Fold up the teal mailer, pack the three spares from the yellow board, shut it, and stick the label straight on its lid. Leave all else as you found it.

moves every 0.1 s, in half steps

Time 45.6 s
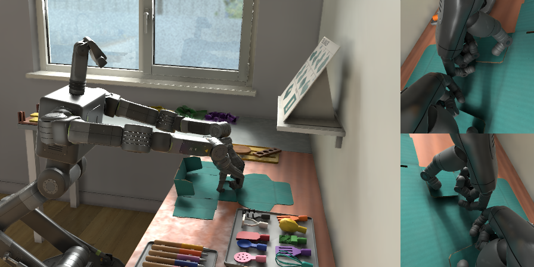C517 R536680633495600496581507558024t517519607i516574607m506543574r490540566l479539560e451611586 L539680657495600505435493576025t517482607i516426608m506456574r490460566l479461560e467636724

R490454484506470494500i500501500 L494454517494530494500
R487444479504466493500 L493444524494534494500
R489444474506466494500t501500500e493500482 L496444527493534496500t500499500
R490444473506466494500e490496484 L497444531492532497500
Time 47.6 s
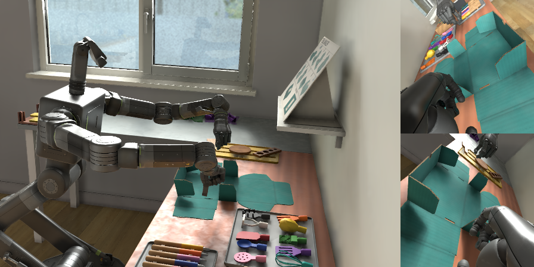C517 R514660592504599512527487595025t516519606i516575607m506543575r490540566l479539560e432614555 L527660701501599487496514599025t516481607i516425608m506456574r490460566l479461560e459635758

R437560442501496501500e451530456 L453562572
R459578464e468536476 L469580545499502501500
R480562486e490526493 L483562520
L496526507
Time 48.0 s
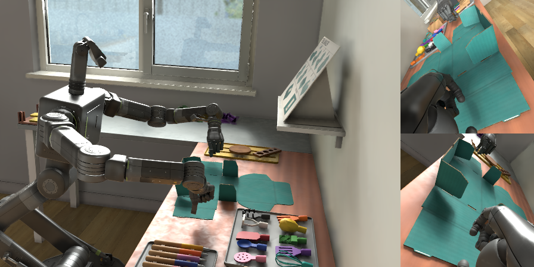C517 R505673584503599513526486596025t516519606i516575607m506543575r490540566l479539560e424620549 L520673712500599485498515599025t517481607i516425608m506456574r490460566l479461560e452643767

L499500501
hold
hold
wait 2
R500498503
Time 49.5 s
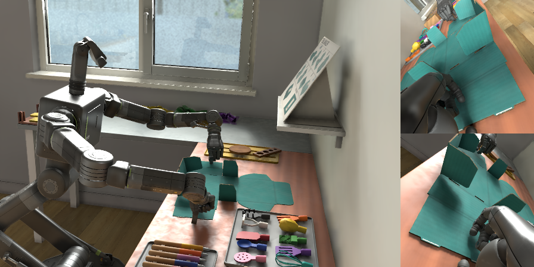C517 R505682583503599513526486596025t516519606i516575607m506543575r490540566l479539560e425625550 L520681711501599486498514599025t516481606i516425608m506456574r490460566l479461560e451646766

R500502520501498499500 L496504482t501500500
R501500518 L496502482
R500488514500500500500t501500501 L497490486501500501500
R500476514499500501500 L497478486t501499500
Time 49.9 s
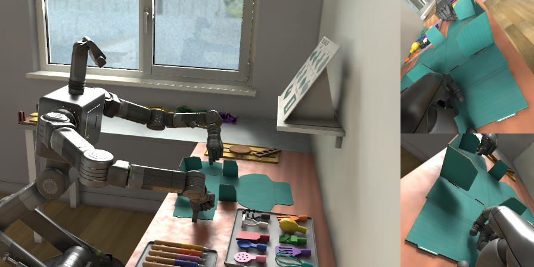C517 R506681586504599513525487596026t516518607i516575607m506543575r490540566l479539560e426625551 L520681709501599487497513599027t516482607i516425608m506456574r490460566l479461560e451646765

R501464516496500501500 L496464484503500500500
R498454518t501503498e507472501 L494454483504500499500t501497499
R500450525496500501500 L493450479506500500500t501496498
R498454527496500501500t501505497 L493456476504500501500t501495498
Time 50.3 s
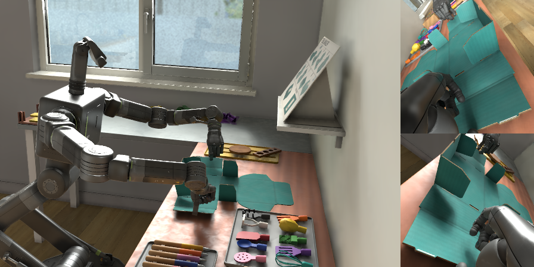C517 R506675587503599510525489596028t517516608i516575607m506543575r490540566l479539560e426620550 L520675707501600490497510599028t517484608i516425608m506456574r490460566l479461560e453643765

R499482513500498500500t501505497 L496482490500500500500t501495497e507490499
R496512490504498499500t501506497 L499514510494500500500t500494498e494504508
R494534475507500499500 L501532527492500500500t500495498
R494536475507500499500 L503536528492500500500t501496498
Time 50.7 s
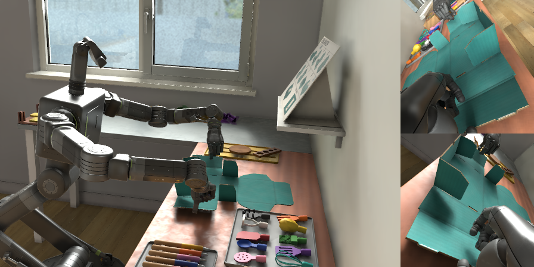C517 R506674587503599510525489596024t517520606i516575607m506543575r490540566l479539560e426621550 L520674708500599490497510599025t517481606i516425608m506456574r490460566l479461560e453643766

R494536480 L501536521
R496534490t499499501 L499536510t500500501
R500522514t499497502 L496522487t499503502
R503504534 L493504467
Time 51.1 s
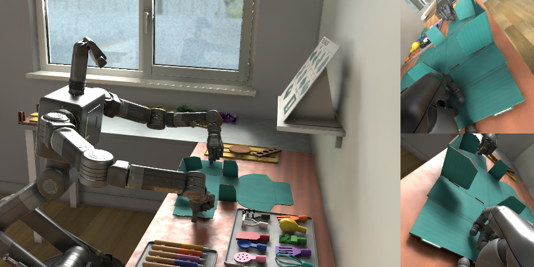C517 R505681585503599513525487596023t517521605i516575607m506543575r490540566l479539560e426625551 L520681710500599487497513599023t517479606i516425608m506456574r490460566l479461560e451646766

R505480542497500500500e510484507 L493480459504500499500
R504462547493500501500 L493464456508502500500
R505450551490500501500 L493452450510502501500
R505450559490498504500t500507497 L492450443510502501500
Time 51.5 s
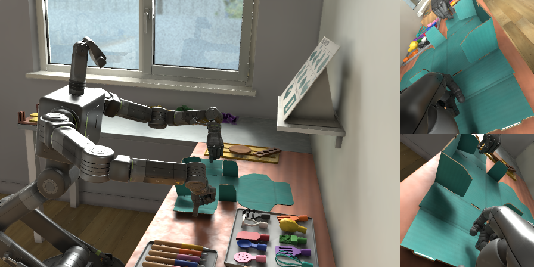C517 R506676589503600508526492596032t516512609i516575607m506543575r490540566l479539560e426620551 L520676706501600493497507600034t516490610i516425608m506456574r490460566l479461560e454643764

R505462568490498504500t500509496 L490460433510502501500t501490496
R505478574490498504500t500510496 L491474425508502500500t501488495
R507502575491498506500 L489498421508502503500t502487494
R508520565491498506500t501508497e525492526 L491516425507502504500t503488495
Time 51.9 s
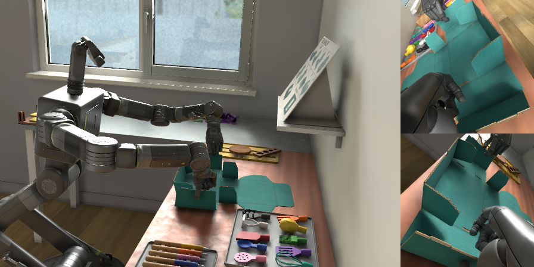C517 R507668599501600501525499597025t516519606i516575607m506543575r490540566l479539560e431616555 L518668697501600499498501600029t516485607i516425608m506456574r490460566l479461560e458640758

R508500540 L495508452t502490495
R500494520 L492510474500500500500
Rt502501499r500500499
Rt502500500
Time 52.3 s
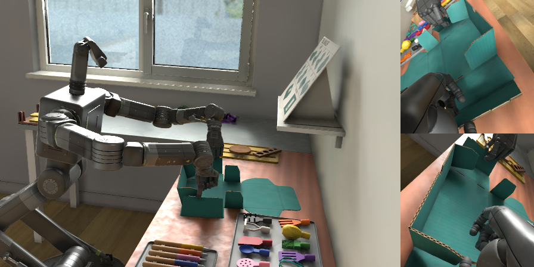C517 R508670605500600498525502597020t516524604i516575607m506543575r490540567l479539560e433614557 L518670690500600502498498600019t518475603i516425608m506456574r490460566l479461560e460640755

Rt502499501
Lt499502501
Rt502498502 Lt499503502
Rt501497502 Lt499504502
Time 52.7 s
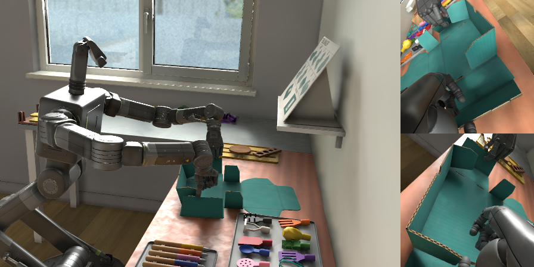C517 R508669605500600498525502597021t517523604i516575607m506543575r490540566l479539560e433614556 L518670690500600502498498600020t518476603i516425608m506456574r490460566l479461560e459640755

Rt500496502 Lt499503502
Rt500496502 Lt499503502
R497502500t500497502
Rt500498501 Lt500502501
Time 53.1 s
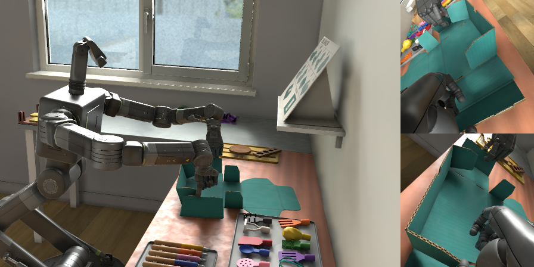C517 R508669605500600498525502597024t517520606i516575607m506543575r490540566l479539560e433614557 L518670690500600502498498600024t517480606i516425608m506456574r490460566l479461560e459640755

Rt500498501
hold
hold
Rt501500500
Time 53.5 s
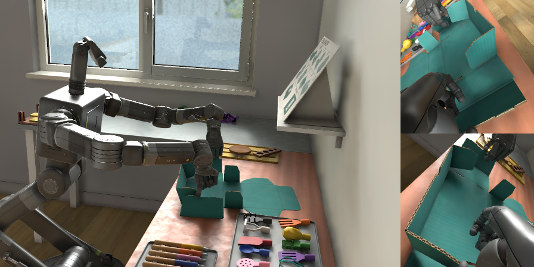C517 R508669605500600498525502597026t516518607i516575607m506543575r490540566l479539560e433614557 L518670690500600502498498600025t517481606i516425608m506456574r490460566l479461560e459640755

R499494499 L500496503497498500500
R497472500t502500500 L500498511490494499500
R500456494 L501502518484490498500
R507454476504498499500t500501500 L498506521482490498500t501500500
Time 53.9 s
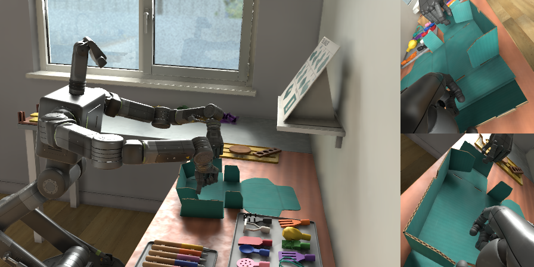C517 R508666605500600498525502597026t518518607i516575607m506543575r490540566l479539560e433612556 L518670691501600498495502600025t517481606i516425608m506456574r490460566l479461560e457642758

R513468453504494499500t499501499 L498512516483492500500t499500500
R519480431507492499500 L499520507487496499500
R517490421507492499500t499501500e514504514 L499522496493498499500e494510503
R515494415507494499500 L499520487497500500500
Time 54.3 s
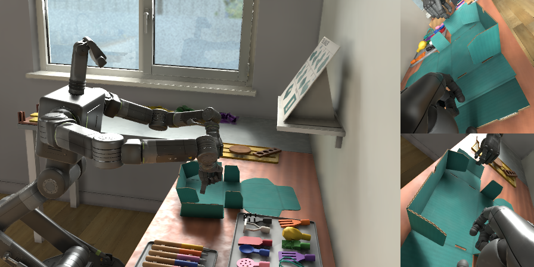C517 R512661593500600502521498598025t517519606i516575607m506543575r490540566l479539560e434613558 L518674693502599488491513599025t517481606i516425608m506456574r490460566l479461560e454645761

R509494415509496497500 L497516483
R500500415510498499500 L496516479t500499500
R498502429507498499500 L496514482503500500500
R496502462
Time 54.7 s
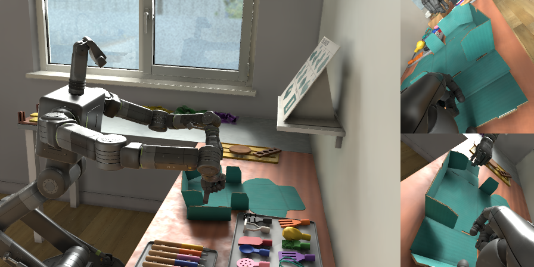C517 R513661579501600508519492598025t517519607i516575607m506543575r490540566l479539560e436615560 L518677689501599487491513599025t517481606i516425608m506456574r490460566l479461560e455646759

hold
L499498501t501499500
hold
R499498499 Lt499500500
